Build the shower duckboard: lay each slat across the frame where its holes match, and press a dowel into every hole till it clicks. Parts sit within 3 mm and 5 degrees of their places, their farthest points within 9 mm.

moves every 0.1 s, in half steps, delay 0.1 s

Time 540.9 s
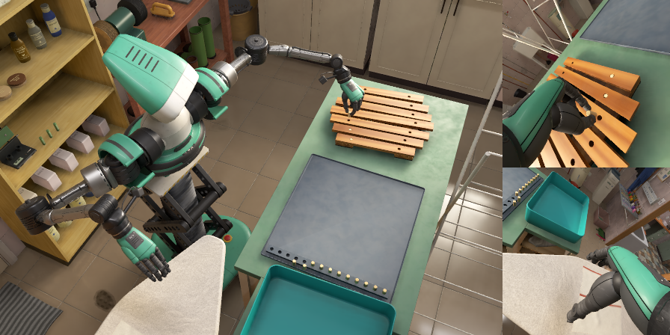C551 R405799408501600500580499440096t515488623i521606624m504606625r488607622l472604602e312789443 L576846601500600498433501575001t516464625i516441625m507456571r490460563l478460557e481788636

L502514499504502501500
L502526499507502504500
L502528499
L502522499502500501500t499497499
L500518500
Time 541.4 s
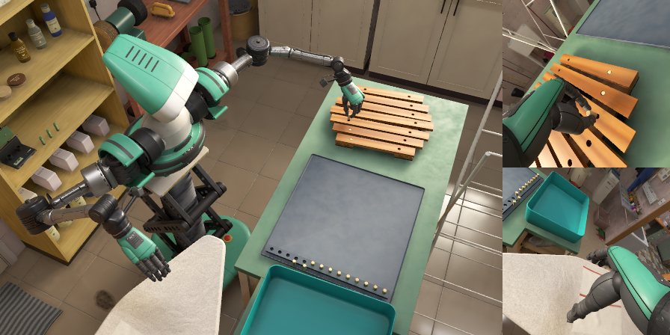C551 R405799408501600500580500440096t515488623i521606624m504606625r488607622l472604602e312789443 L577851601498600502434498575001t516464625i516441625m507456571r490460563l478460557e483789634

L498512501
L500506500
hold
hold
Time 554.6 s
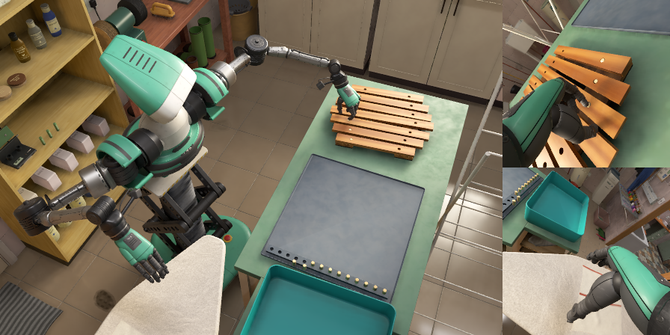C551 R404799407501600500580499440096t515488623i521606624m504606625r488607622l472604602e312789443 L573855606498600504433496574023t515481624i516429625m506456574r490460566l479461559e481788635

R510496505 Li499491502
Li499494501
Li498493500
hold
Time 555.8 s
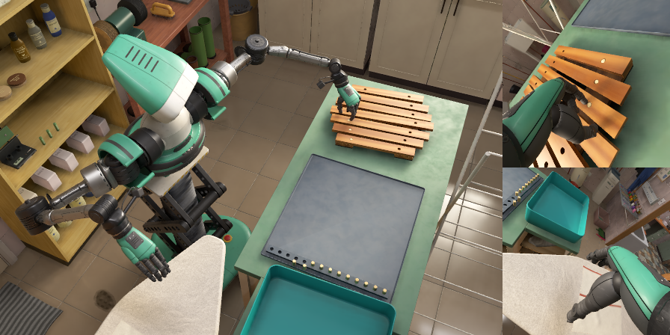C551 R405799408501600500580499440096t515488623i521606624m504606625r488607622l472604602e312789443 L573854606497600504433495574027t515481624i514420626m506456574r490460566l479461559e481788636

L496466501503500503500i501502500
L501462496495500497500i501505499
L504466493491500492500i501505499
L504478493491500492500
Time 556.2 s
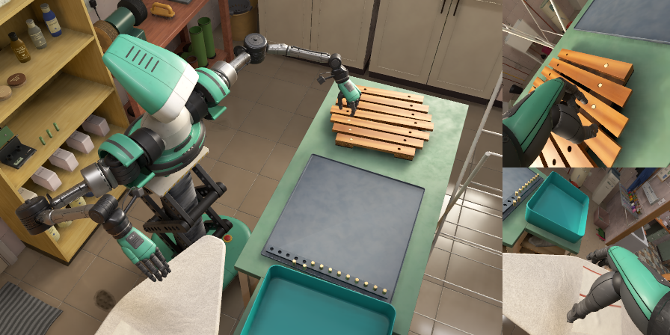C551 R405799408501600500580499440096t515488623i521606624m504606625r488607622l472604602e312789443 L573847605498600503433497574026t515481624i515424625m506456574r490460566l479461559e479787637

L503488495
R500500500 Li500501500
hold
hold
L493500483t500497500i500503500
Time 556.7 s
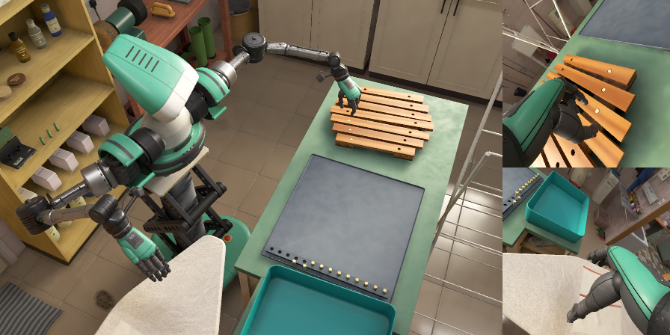C551 R405799408501600500580499440096t515488623i521606624m504606625r488607622l472604602e312789443 L574846604500600501433499575025t515481624i515425625m506456574r490460566l479461559e479787637

L484500463498502501500t500491500i500509500
L475500439t500498500i500502500
L469500420499504502500t501494499i501506499m500500499r500500499l500500499
L462500405499504502500t500497500i500503500m500500501r500500501l500500501
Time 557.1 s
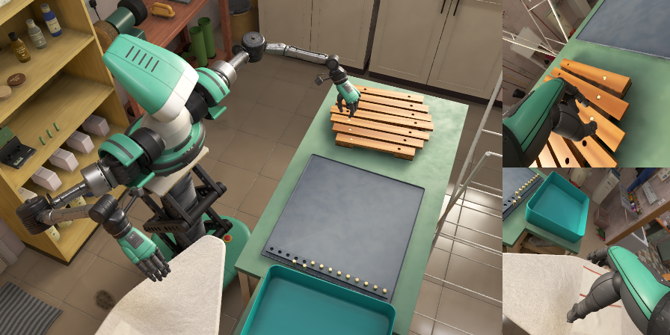C551 R405799408501600500580499440096t515488623i521606624m504606625r488607622l472604602e312789443 L570846595499600500434500575018t515476624i515430625m506456574r490460566l479461559e477786638

L461500399497504503500m500500501l500500501
L458500398497504503500t500497500i499503500m500500501r500500501
L458500396497504503500t500498500i500502500
L458500396497504503500t501494499i501506499m500500498r500500498l500500498
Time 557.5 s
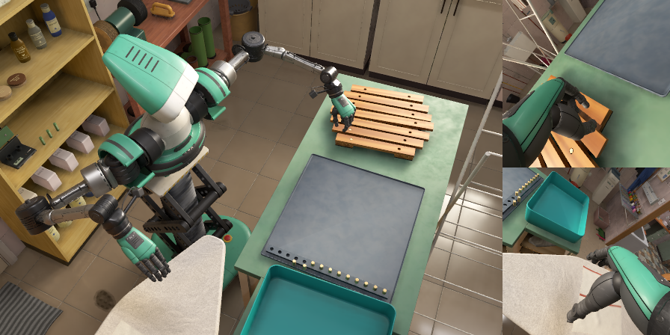C551 R405799408501600500580499440096t515488623i521606624m504606625r488607622l472604602e312789443 L562846574497600499436499577011t515472624i515434625m506457575r490460567l479461560e479786637

L460500395497504503500t501500500i500501500m500500499r500500499l500500499
L460498395497504503500t500496499i500504499m500500499
L460500395497504503500t499502501i499499501m500500501r500500501
L458500398497504503500t500498500i500502500r500499500
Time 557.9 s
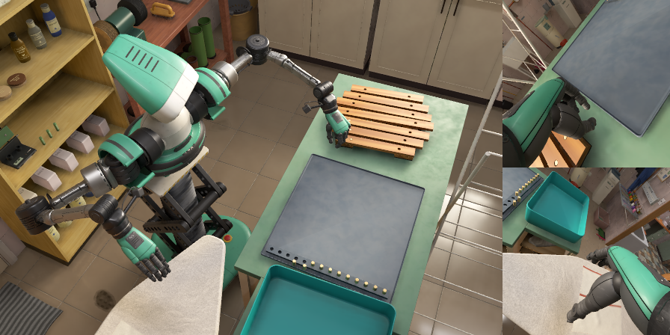C551 R405799408501600500580499440096t515488623i521606624m504606625r488607622l472604602e312789443 L553846552495600497439500579006t516468624i515437625m506457573r490460565l478461559e485789632

L458500398497504503500t500502501i500499501r500500501
L458500398i500499500
L458500396499504504500e544516451
L460500395497504505500t500501500e544514445
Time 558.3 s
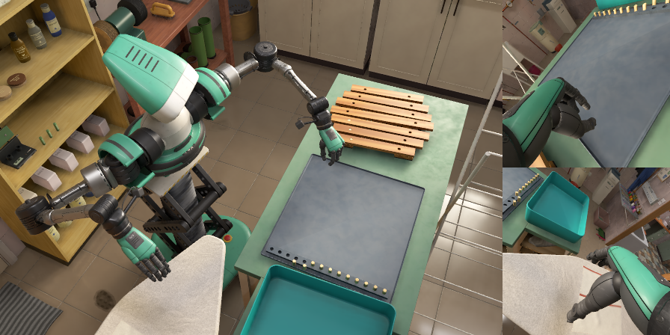C551 R405799408501600500580499440096t515488623i521606624m504606625r488607622l472604602e312789443 L544846530493600495441500580008t515470625i515436625m506457574r490460566l478461559e493793623

L460498395497504503500e542516439
L458502398497504503500e539518436
L458500398e538516428
L458500398497502503500e535516424
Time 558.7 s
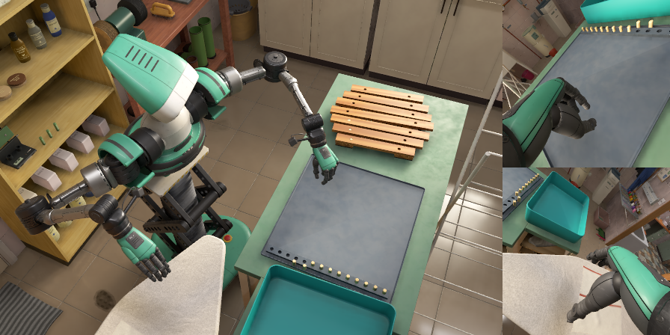C551 R405799408501600500580500440096t515488623i521606624m504606625r488607622l472604602e312789443 L536846508490599494443499582009t515470625i515436625m506457574r490460566l478461559e502796609

L460500397497504503500e532516419
L460498397497504503500e527514417
L458498396497504503500e521512412
L458500398
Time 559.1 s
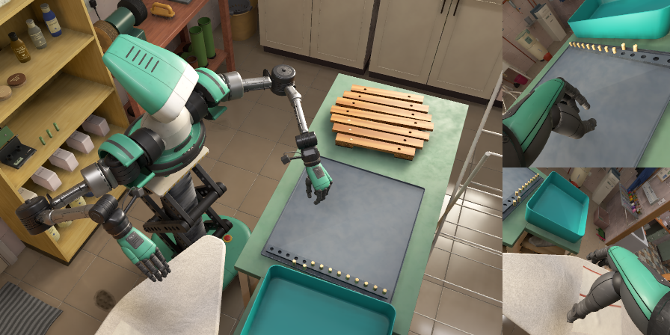C551 R405799407501600500580499440096t515488623i521606624m504606625r488607622l472604602e312789443 L527846486487599493445499584009t515471625i515436625m506457574r490460566l478461559e508799591

L458500398496504501500
L458500398496504501500
L458500396497504503500
L460500395e491502402
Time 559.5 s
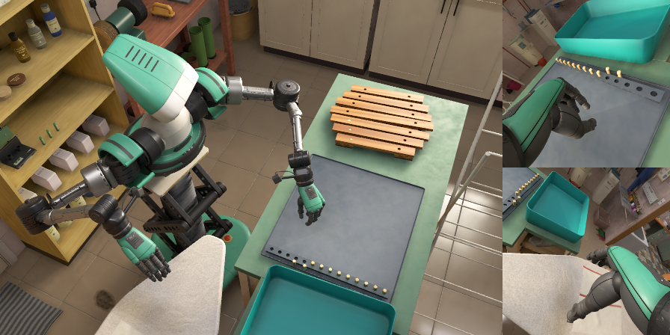C551 R405799408501600500580499440096t515488623i521606624m504606625r488607622l472604602e312789443 L518847464485599492448500585009t515471625i515436625m506457574r490460566l478461559e509802571

L461500399497504503500e485498404
L463502407
L467506420496502501500
L478514448
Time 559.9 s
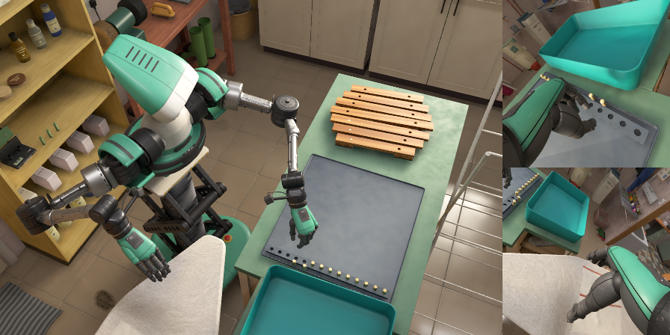C551 R405799407501600500580499440096t515488623i521606624m504606625r488607622l472604602e312789443 L510847443483598491450499587009t515471625i515436625m506457574r490460566l478461559e505802552

L490520474
L498516492
hold
hold
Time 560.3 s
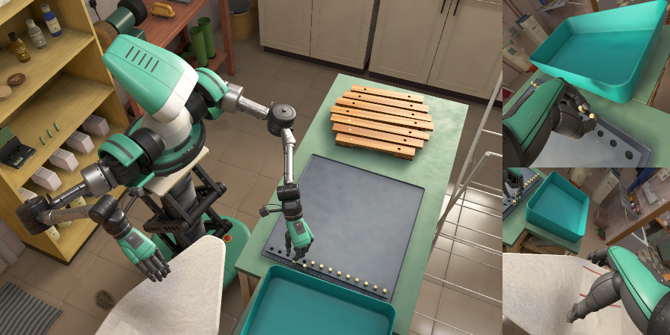C551 R405799408501600500580499440096t515488623i521606624m504606625r488607622l472604602e312789443 L508850437483598490450500587009t515471625i515436625m506457574r490460566l478461559e503803549

hold
L505512496
L510524493
L510532493
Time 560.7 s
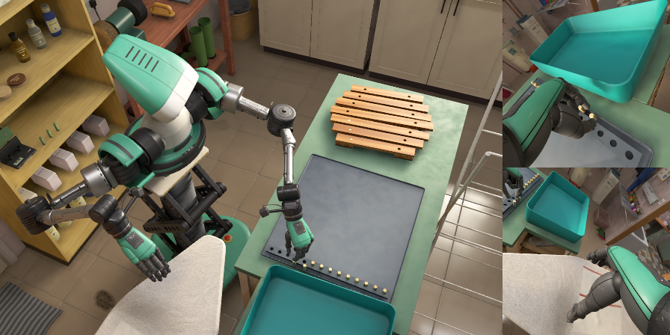C551 R405799408501600500580499440096t515488623i521606624m504606625r488607622l472604602e312789443 L509852437483598490450500587009t515471625i515436625m506457574r490460566l478461559e502805548

L509532495
L505528496
L502522499
L500512500
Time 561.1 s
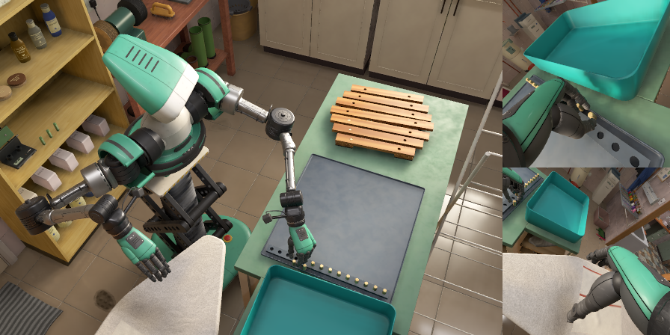C551 R405799407501600500580499440096t515488623i521606624m504606625r488607622l472604602e312789443 L510858436483598490450500587009t515471625i515436625m506457574r490460566l478461559e501807547

L501504502500500500500
hold
L500498500
Lt500496500i500502500
Lt500494500i500505500
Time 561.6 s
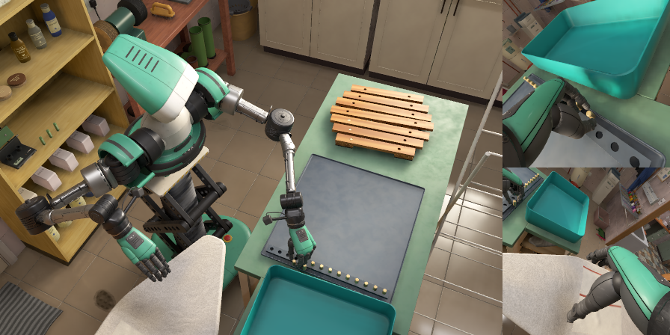C551 R405799408501600500580499440096t515488623i521606624m504606625r488607622l472604602e312789443 L510859436483598490450500587008t515470625i515436625m506457574r490460566l478461559e501808547

hold
Lt500496500i501505500
Lt500497499i500503499m500500499r500500499
Lt500497499m500500498r500499498l500500499
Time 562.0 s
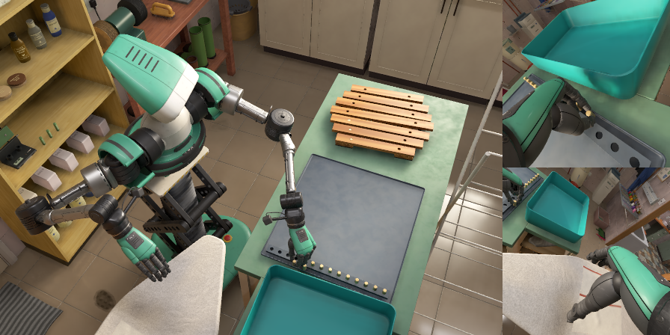C551 R405799408501600500580499440096t515488623i521606624m504606625r488607622l472604602e312789443 L510859436483598490450500587001t515465625i516441626m506457574r490460566l478461559e501808547

L500498500t500496499i500503499m500500497r500500497l500499498
L500486500
L500472500m500500498r500500498
L501454502l501500499e507474502
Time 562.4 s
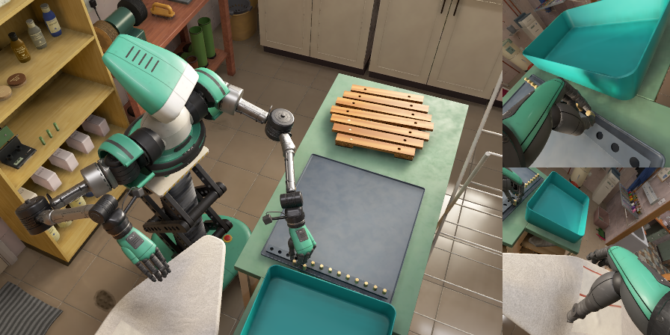C551 R405799407501600500580500440096t515488623i521606624m504606625r488607622l472604602e312789443 L510857436483598490450500587001t515464624i516441625m506456571r490460563l478460557e502807547

L499444502
L498448501
L500462500
L500478500
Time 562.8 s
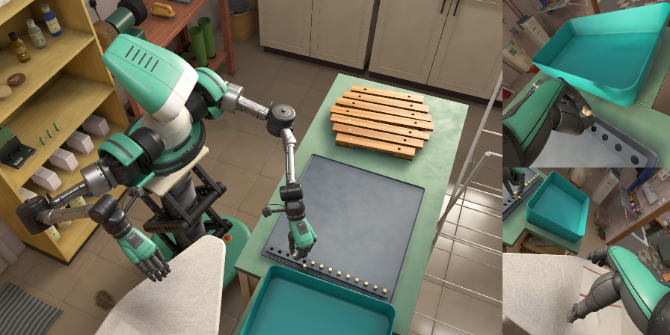C551 R405799408501600500580500440096t515488623i521606624m504606625r488607622l472604602e312789443 L510847436483598490450500587001t515464624i516441625m506456571r490460563l479460556e503802547

L500490500
hold
hold
hold
B500505505
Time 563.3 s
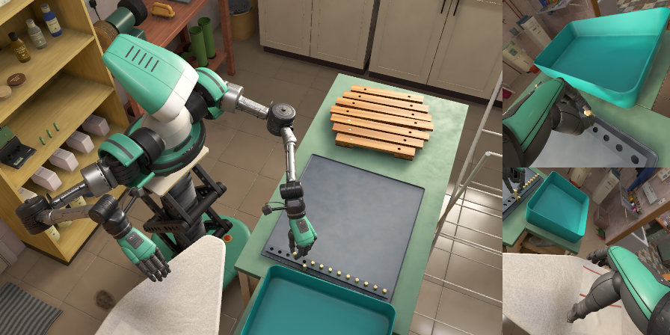C551 R405799408501600500580499440096t515488623i521606624m504606625r488607622l472604602e312789443 L510845436483598490450500587001t515464624i516441625m506456571r490460563l479460556e503801547

B499513514
B498523524
B496532533
B495541542
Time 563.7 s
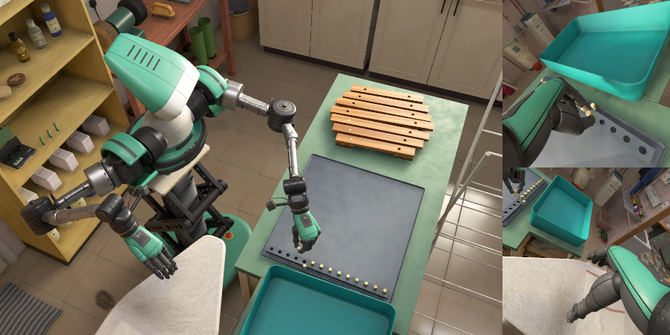C551 R414799413501600500583499444096t515488623i521606624m504606625r488607622l472604602e323789446 L518846446484598490446500584001t515464624i516441625m506456571r490460563l479460556e506801561

B494548550
B494553556
B493557561
B492560564
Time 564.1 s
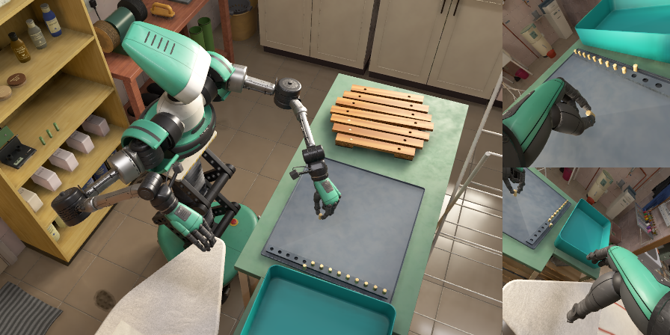C551 R444799436501600500590500457096t515488623i521606624m504606625r488607622l472604602e349789455 L541846485485598487434500575001t515464624i516441625m506456571r490460563l479460556e512801598

B491562565
B491562565
B492560563
B493556560
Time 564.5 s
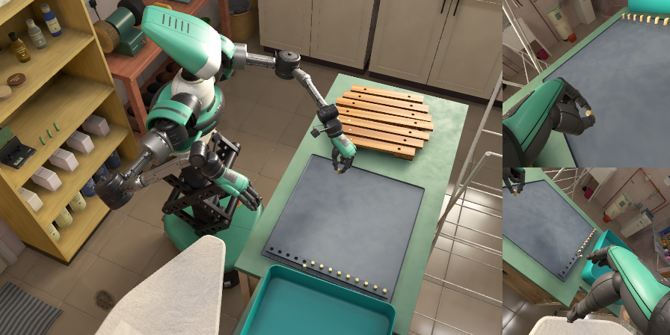C551 R474799471500600500597500475096t515488623i521606624m504606625r488607622l472604602e378789471 L561846537488598484421500561001t515464624i516441625m506456571r490460563l479460556e511801642

B494551554
B495545548
B496537540
B497529531
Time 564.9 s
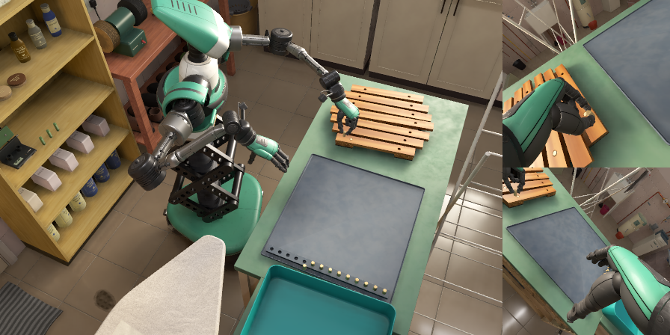C551 R494799502500600500600500490096t515488623i521606624m504606625r488607622l472604602e398789486 L569846581491598482412500548001t515464624i516441625m506456571r490460563l479460556e504801675

B498520521
B499511511
hold
hold
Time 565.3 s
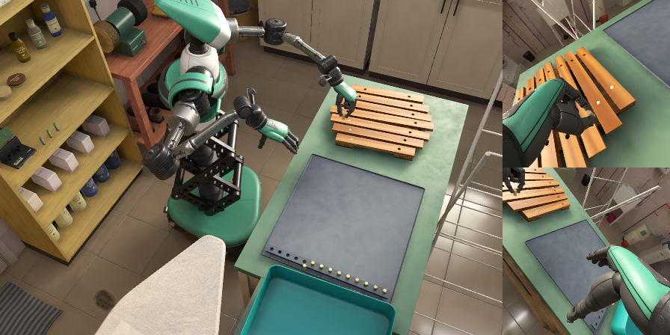C551 R499799514500600500600500496096t515488623i521606624m504606625r488607622l472604602e403789491 L570845597492598482410500543001t515464624i516441625m506456571r490460563l479460556e501801684

hold
hold
hold
L505496516500504500500
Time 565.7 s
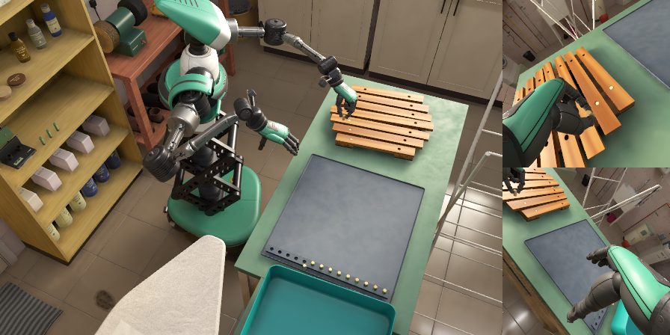C551 R499799513501600500600500496096t515488623i521606624m504606625r488607622l472604602e403789491 L570846596492598482410500543001t515464624i516441625m506456571r490460563l479460556e501801684

L511494531499510502500
L519492552501514504500
L525490567501518504500
L528490572501520503500
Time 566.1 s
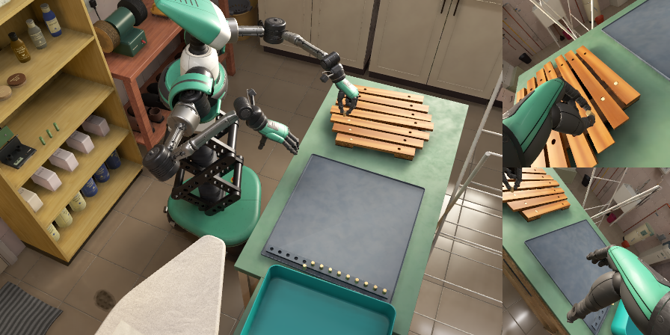C551 R499799513501600500600499496096t515488623i521606624m504606625r488607622l472604602e403789491 L573844604489598483414498550001t515464624i516441625m506456571r490460563l479460556e501801688

L525496568501520503500
L517508545501514503500
L508518521
L501514504
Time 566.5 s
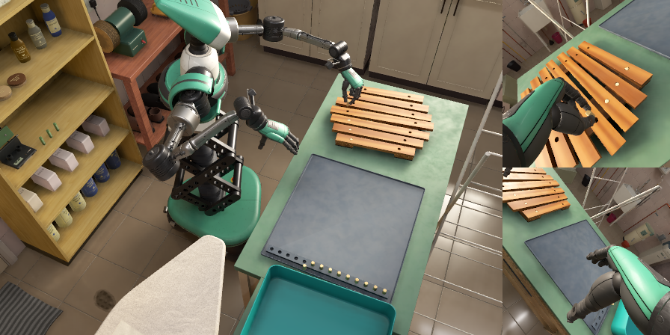C551 R499799514501600500600499496096t515488623i521606624m504606625r488607622l472604602e403789491 L577845616485598485420497560001t515464624i516441625m506456571r490460563l479460556e500802690

L499504502500500500500
hold
hold
L503514499499500497500
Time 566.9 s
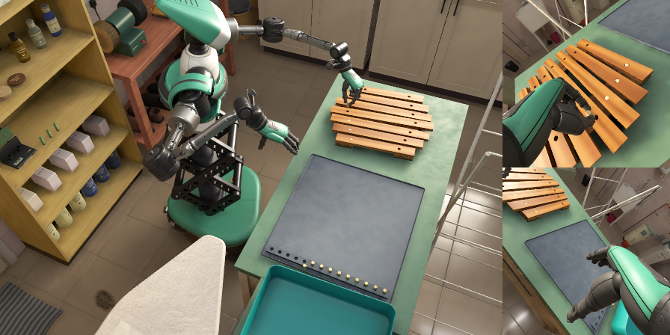C551 R499799513501600500600499496096t515488623i521606624m504606625r488607622l472604602e403789491 L577846616485598485420497560001t515464624i516441625m506456571r490460563l479460556e500803690

L503530497497500495500
L503532497497500495500
L501524498
L500516500
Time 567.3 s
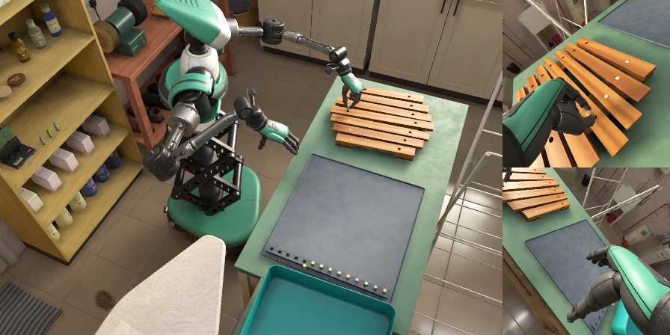C551 R499799513500600500600500496096t515488623i521606624m504606625r488607622l472604602e403789491 L578852615487598484420500560001t515464624i516441625m506456571r490460563l479460556e499806690

L498514499
L500508500
hold
hold
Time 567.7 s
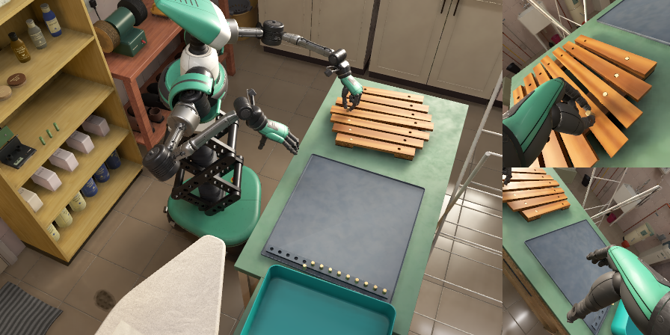C551 R499799513501600500600499496096t515488623i521606624m504606625r488607622l472604602e403789491 L578854615487598484420500560001t515464624i516441625m506456571r490460563l479460556e499807690

hold
L500504500e499496502
L501510503e499498502
L503510505
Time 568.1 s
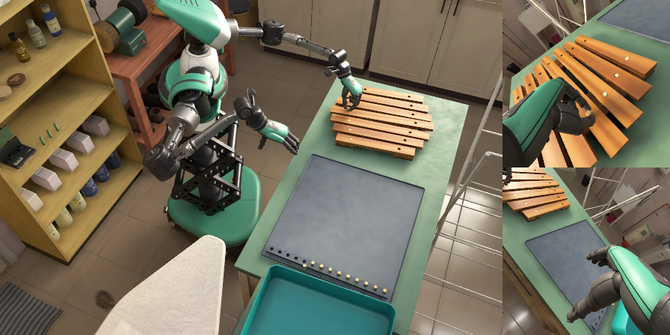C551 R499799513501600500600499496096t515488623i521606624m504606625r488607622l472604602e403789491 L578855616488598484420500560001t515464624i516441625m506456571r490460563l479460556e499806690

L503506505
L501504503
L500504500
hold
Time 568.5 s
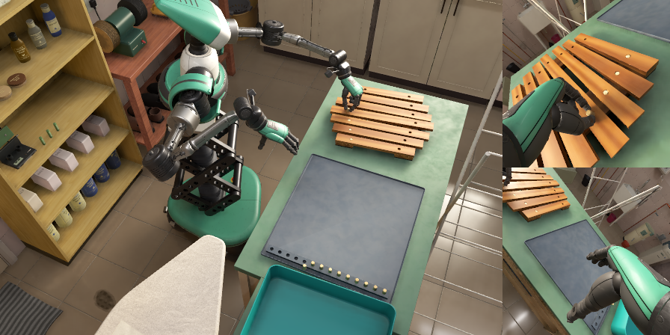C551 R499799513501600500600499496096t515488623i521606624m504606625r488607622l472604602e403789491 L578855616487598484420500560000t516464625i516441625m506456571r490460563l479460556e499807690

hold
L500500500t500499500i500502500
Lt501500500i500501500
Lt500501500i500499500
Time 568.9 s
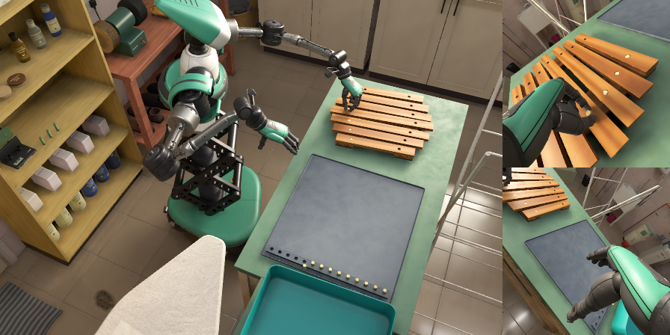C551 R499799513501600500600499496096t515488623i521606624m504606625r488607622l472604602e403789491 L578855616487598484420500560001t516464625i516441626m506456571r490460563l479460556e499807690

L500498500t500502500i500498500
L500486500t500503500i500497500
L498476499t500503500i500497500
L496476501507500498500t500509500i500492500m500500501r500500501l500500501
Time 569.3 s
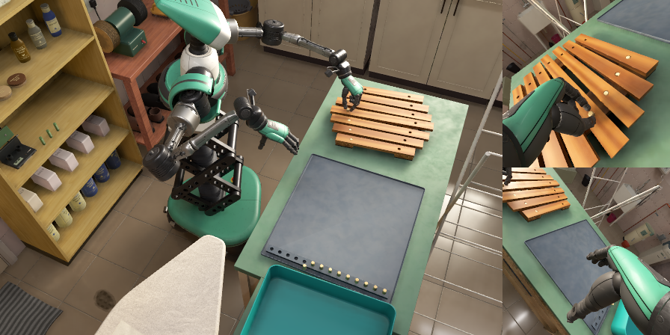C551 R499799513501600500600500496096t515488623i521606624m504606625r488607622l472604602e403789491 L578853616487598484420500560005t516467625i516438626m506456571r490460563l479460556e499806690

L493484502513500498500t499513500i499487500m500500502r500500502l500500502
L491488503516502497500i499490500m500500502
L489492503516502497500m500500502r500500502
L491492503518500497500t500503500m500500502l500500501
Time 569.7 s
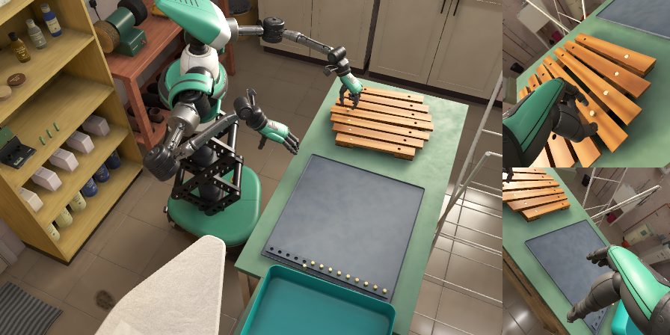C551 R499799513501600500600499496096t515488623i521606624m504606625r488607622l472604602e403789491 L577850617490599494421495561023t515479625i515426626m506456573r490460565l479460558e500803691

L491492501518500497500
L493492502516500497500l500501501
L495494503511500497500
L496498501
